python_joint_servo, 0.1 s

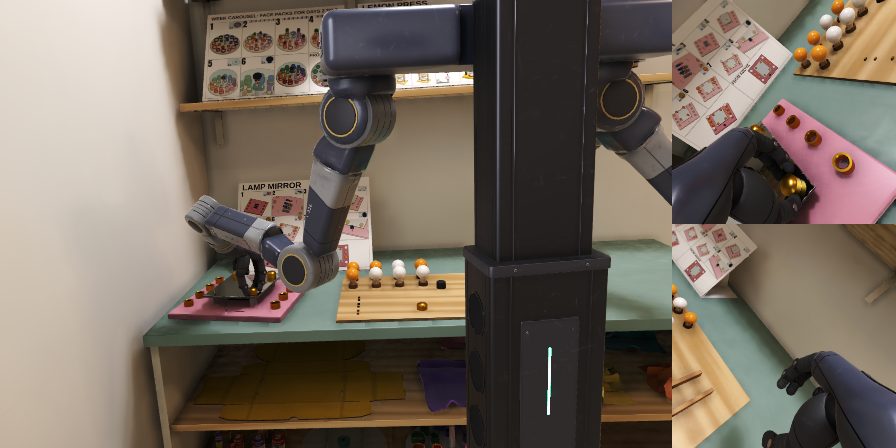R joints 89 45 -64 123 60 -85 -4, 417 -310 254, 14 3 -99, 96 26 14, 50, tips 15 14 124, 24 79 126, 6 79 125, -10 41 66, -22 39 60. L joints 51 29 -3 72 39 -94 -77, 442 452 58, 1 -1 -100, -84 55 -2, 24, tips 16 -27 123, 24 -66 125, 5 -66 125, -10 -40 58, -22 -40 53. Torso joints 619. Base. Camera -800 316 460, 98 -6 -20, -8 -100 -6
right.servo_j([1.558, 0.793, -1.121, 2.141, 1.045, -1.476, -0.065])
right.gripper.move(0.050)
right.move_thumb(0.015, 0.014, 0.124)
right.move_index(0.024, 0.079, 0.126)
right.move_middle(0.006, 0.079, 0.125)
right.move_ring(-0.010, 0.041, 0.066)
right.move_little(-0.022, 0.039, 0.060)
left.servo_j([0.897, 0.501, -0.048, 1.263, 0.679, -1.635, -1.342])
left.gripper.move(0.024)
left.move_thumb(0.016, -0.027, 0.123)
left.move_index(0.024, -0.066, 0.125)
left.move_middle(0.005, -0.066, 0.125)
left.move_ring(-0.010, -0.040, 0.058)
left.move_little(-0.022, -0.040, 0.053)
torso.move(0.619)
base.move(0.000, 0.000, 0.000)

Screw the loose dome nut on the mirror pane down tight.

right.move_index(0.024, 0.080, 0.126)
left.servo_j([0.829, 0.333, 0.002, 1.491, 0.525, -1.415, -0.911])
left.move_index(0.024, -0.065, 0.125)
left.move_little(-0.021, -0.040, 0.053)
